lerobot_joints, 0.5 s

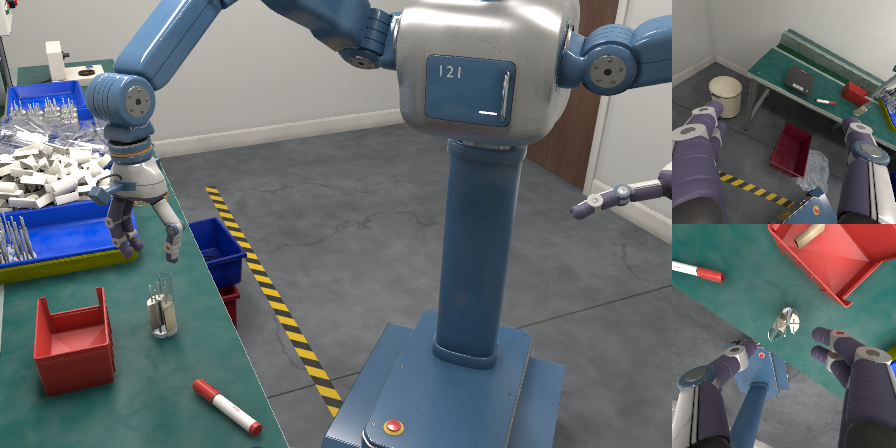R joints 128 21 69 -10 -57 83, 633 -375 158, 2 7 -100, -8 -99 -7, 61, tips 0 -39 145, 12 38 146, -12 38 146. L joints 172 72 117 -36 -15 64, 588 292 282, 70 -55 -46, -46 -84 30, 126, tips 0 75 145, 12 -74 147, -12 -74 147. Torso joints 670. Camera 1336 231 668, -81 -34 -47, -39 92 0
{"right_j1.pos": 128.4, "right_j2.pos": 21.0, "right_j3.pos": 69.1, "right_j4.pos": -10.0, "right_j5.pos": -56.7, "right_j6.pos": 83.1, "right_grip.pos": 48, "right_thumb_x.pos": 0.0, "right_thumb_y.pos": -39.5, "right_thumb_z.pos": 145.2, "right_index_x.pos": 11.5, "right_index_y.pos": 38.4, "right_index_z.pos": 146.3, "right_middle_x.pos": -11.5, "right_middle_y.pos": 38.4, "right_middle_z.pos": 146.3, "left_j1.pos": 171.7, "left_j2.pos": 71.7, "left_j3.pos": 117.0, "left_j4.pos": -36.2, "left_j5.pos": -15.0, "left_j6.pos": 63.7, "left_grip.pos": 100, "left_thumb_x.pos": 0.0, "left_thumb_y.pos": 75.2, "left_thumb_z.pos": 145.4, "left_index_x.pos": 11.5, "left_index_y.pos": -74.1, "left_index_z.pos": 146.5, "left_middle_x.pos": -11.5, "left_middle_y.pos": -74.1, "left_middle_z.pos": 146.5, "t1.pos": 669.6}

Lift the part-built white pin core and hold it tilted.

{"right_j1.pos": 127.1, "right_j2.pos": 19.7, "right_j3.pos": 68.9, "right_j4.pos": -14.0, "right_j5.pos": -56.5, "right_j6.pos": 90.7, "right_grip.pos": 51, "right_thumb_x.pos": 0.0, "right_thumb_y.pos": -41.5, "right_thumb_z.pos": 145.2, "right_index_x.pos": 11.5, "right_index_y.pos": 40.4, "right_index_z.pos": 146.3, "right_middle_x.pos": -11.5, "right_middle_y.pos": 40.4, "right_middle_z.pos": 146.3, "left_j1.pos": 171.7, "left_j2.pos": 71.7, "left_j3.pos": 117.0, "left_j4.pos": -36.1, "left_j5.pos": -15.0, "left_j6.pos": 63.6, "left_grip.pos": 100, "left_thumb_x.pos": 0.0, "left_thumb_y.pos": 75.2, "left_thumb_z.pos": 145.4, "left_index_x.pos": 11.5, "left_index_y.pos": -74.1, "left_index_z.pos": 146.5, "left_middle_x.pos": -11.5, "left_middle_y.pos": -74.1, "left_middle_z.pos": 146.5, "t1.pos": 669.6}
